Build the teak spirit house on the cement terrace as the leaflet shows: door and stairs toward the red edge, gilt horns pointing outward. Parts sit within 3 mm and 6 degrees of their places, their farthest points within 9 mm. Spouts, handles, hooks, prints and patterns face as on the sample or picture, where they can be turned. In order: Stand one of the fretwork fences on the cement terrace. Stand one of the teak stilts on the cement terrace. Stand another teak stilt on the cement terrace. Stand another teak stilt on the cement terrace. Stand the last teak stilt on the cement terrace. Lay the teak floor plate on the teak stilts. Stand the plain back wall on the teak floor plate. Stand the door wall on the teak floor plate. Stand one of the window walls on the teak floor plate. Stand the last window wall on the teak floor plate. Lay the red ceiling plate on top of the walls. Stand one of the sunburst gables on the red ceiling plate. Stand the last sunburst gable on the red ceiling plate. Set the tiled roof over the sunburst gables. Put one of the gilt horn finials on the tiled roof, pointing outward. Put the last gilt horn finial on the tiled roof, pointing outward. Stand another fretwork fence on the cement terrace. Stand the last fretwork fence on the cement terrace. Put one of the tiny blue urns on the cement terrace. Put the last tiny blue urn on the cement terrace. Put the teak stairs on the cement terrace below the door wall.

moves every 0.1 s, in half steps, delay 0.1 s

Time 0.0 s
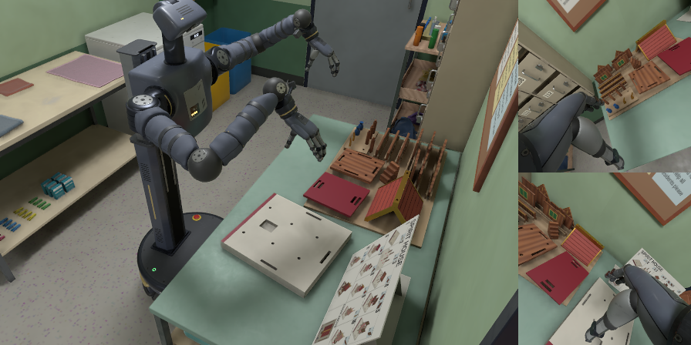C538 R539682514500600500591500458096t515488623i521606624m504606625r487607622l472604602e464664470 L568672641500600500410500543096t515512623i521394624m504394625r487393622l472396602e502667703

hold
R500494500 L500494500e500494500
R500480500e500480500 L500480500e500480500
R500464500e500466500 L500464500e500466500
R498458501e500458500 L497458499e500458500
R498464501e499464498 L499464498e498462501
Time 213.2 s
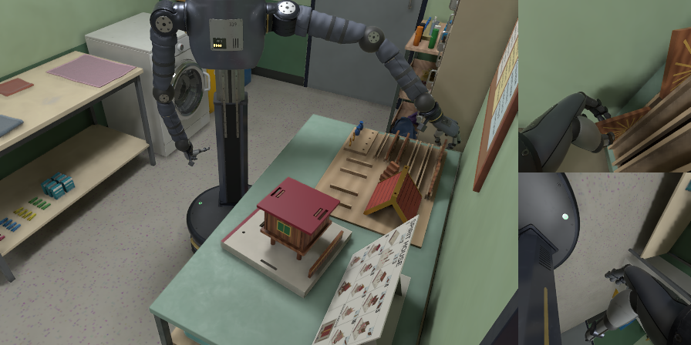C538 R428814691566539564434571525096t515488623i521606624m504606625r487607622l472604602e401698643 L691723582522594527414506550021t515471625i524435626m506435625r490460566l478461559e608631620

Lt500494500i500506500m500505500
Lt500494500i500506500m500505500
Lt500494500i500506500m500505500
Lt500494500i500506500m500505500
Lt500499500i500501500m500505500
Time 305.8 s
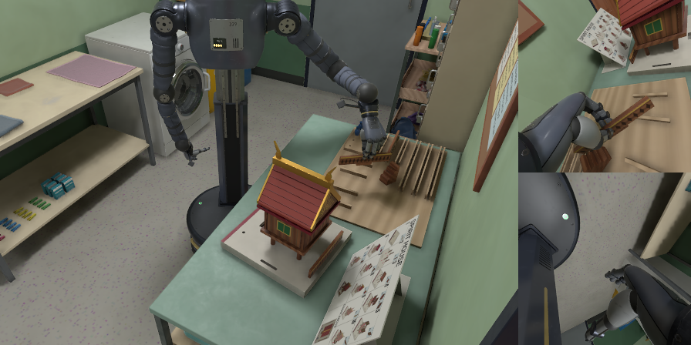C538 R428814691566539564434571525096t515488623i521606624m504606625r487607622l472604602e402698643 L600709543502600494485506599003t515465624i524446625m507447625r490457556l478458551e586675648

L420502424499536501500
L420510424500536503500
L421516426499536501500
L421522426499536501500
L420530427499536501500
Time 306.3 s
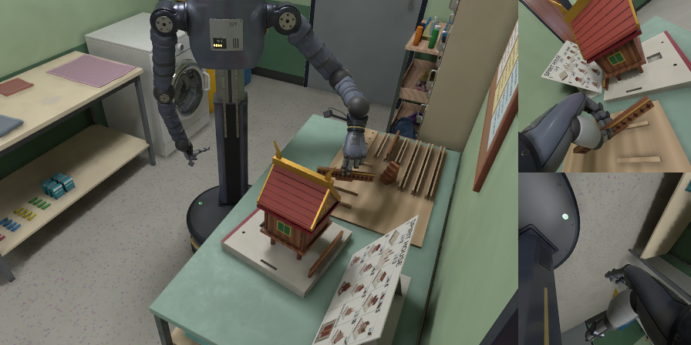C538 R428814691566539564434571525096t515488623i521606624m504606625r487607622l472604602e402698643 L578711523500600494519506598003t515465624i524446625m507447625r490457556l478458551e586675627

L422538430499536501500e453516416
L426542432500536500500
L429542435500534500500
L435540441499532501500
L451530455499524501500
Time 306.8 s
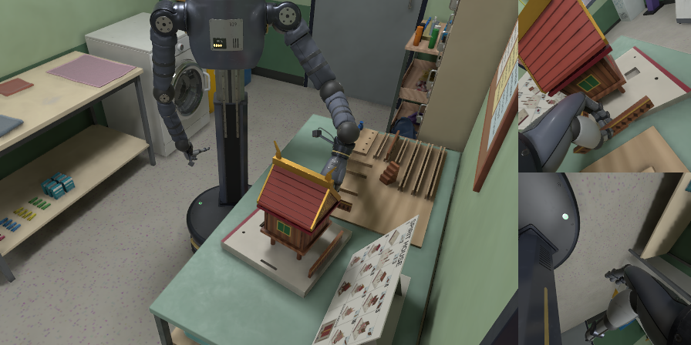C538 R428814691566539564434571525096t515488623i521606624m504606625r487607622l472604602e402698643 L557721504497600496551505586003t515465624i524446625m507447625r490457556l478458551e574678604

L469518472500514500500
L486506488500506500500i499504499m499507496
hold
L501500501
hold
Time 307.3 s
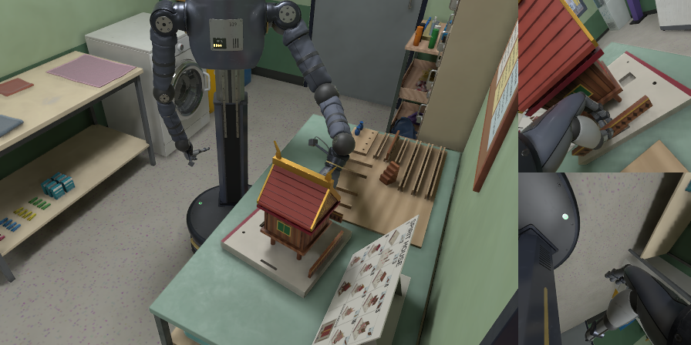C538 R428814691566539564434571525096t515488623i521606624m504606625r487607622l472604602e402698643 L549726497496600496562506579003t516465624i524446626m507447625r490457556l478458551e568676595

hold
L497502500497504500500
L497504500494506500500
L500508500496506501500
L500510500497506500500
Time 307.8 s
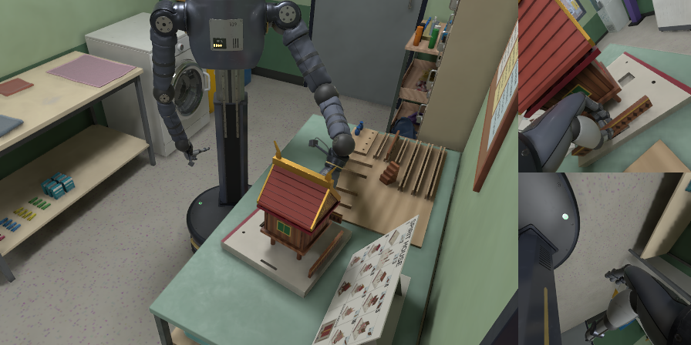C538 R428814691566539564434571525096t515488623i521606624m504606625r487607622l472604602e402698643 L549727497496600493564507577003t516465624i524446626m507447625r490457556l478458551e567677595

L499512499
L499514499
L500516500
L500516500
L501518501t500490497i499504498m499506497
